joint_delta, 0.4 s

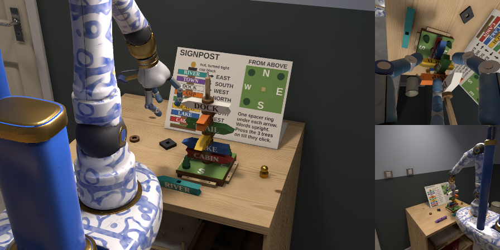R joints -8 0 1 135 -21 33 35, 411 7 1012, 26 -16 -95, 95 -15 28, 54, tips 0 -35 146, 31 18 147, -30 17 147. Torso joints 558. Base. Camera -704 -517 1666, 80 32 -51, 37 -93 -2

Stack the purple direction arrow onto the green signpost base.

R396644569437448565652499t500500500i500500500m500500500 B500500500
